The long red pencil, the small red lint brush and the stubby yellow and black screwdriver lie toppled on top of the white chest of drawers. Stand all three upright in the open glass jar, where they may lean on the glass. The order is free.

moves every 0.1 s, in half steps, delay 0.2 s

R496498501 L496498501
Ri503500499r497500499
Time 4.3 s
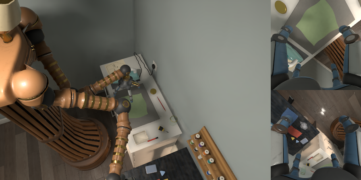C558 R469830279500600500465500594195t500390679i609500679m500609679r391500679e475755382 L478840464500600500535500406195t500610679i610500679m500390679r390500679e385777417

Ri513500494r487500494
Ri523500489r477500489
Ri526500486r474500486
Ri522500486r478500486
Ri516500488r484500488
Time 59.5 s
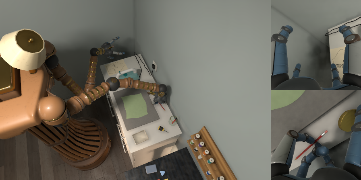C558 R552895465500599511585494552008t500480662i647500657m500508663r526500614e452792448 L446838587555550567577500436195t500610679i610500679m500390679r390500679e381862459

Rm500496500
Rm500496500
Rm501496500
Rm501496500
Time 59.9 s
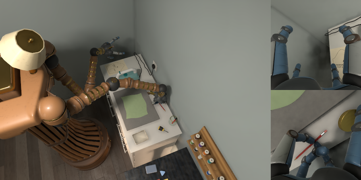C558 R552895465500599511585494552002t500481662i647500657m500503663r526500614e452792448 L446838587555550567577500436195t500610679i610500679m500390679r390500679e381862459

Rm501496499
R497502497m501496499
Rm500495498
Rm500496498
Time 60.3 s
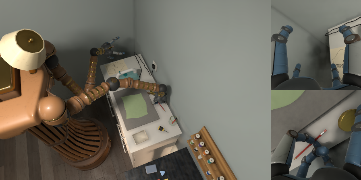C558 R552895465500599511585494552001t500480663i647500657m500500663r526500614e452792448 L446838587555550567577500436195t500610679i610500679m500390679r390500679e381862459

hold
hold
hold
R497504497m500498499
hold
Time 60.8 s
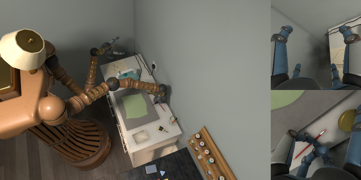C558 R552895465500599511585494552000t500480662i647500657m500498663r526500614e452792448 L446838587555550567577500436195t500610679i610500679m500390679r390500679e381862459

hold
hold
hold
R497500497
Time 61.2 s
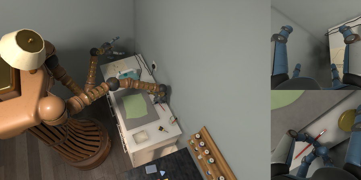C558 R552895465500599511585494552000t500479663i647500657m500498663r526500614e453792448 L446838587555550567577500436195t500610679i610500679m500390679r390500679e381862459

R497496497
R498494499
R498490499m500497498
R498486499m500497498
R495484497
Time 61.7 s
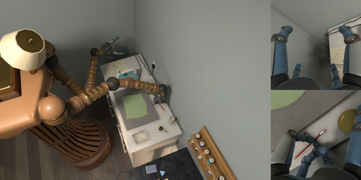C558 R552894465500599511585494552000t500479663i647500657m500498663r526500614e452791448 L446838587555550567577500436195t500610679i610500679m500390679r390500679e381862459

R495482497m500497499
R495480497
R495480497
R495482495
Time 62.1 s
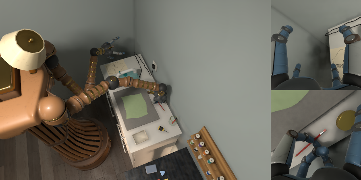C558 R551891465501599511585494552000t500479664i647500657m500497663r526500614e451790449 L446838587555550567577500436195t500610679i610500679m500390679r390500679e381862459

R495486495
R496490499
hold
hold
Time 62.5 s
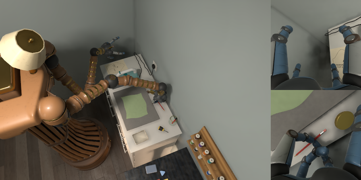C558 R551888465501599511585494552000t500479664i647500657m500497664r526500614e450788451 L446838587555550567577500436195t500610679i610500679m500390679r390500679e381862459

hold
R495494495
R490490494
R486482491500496498500
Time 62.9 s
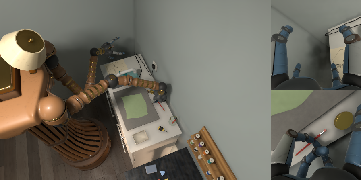C558 R550887465500599511585494552000t500478664i647500657m500497664r526500614e450787452 L446838587555550567577500436195t500610679i610500679m500390679r390500679e381862459

R483476488497490497500
R479470482497484495500e476496520
R478468478496478493500e472500521
R479468474494470491500
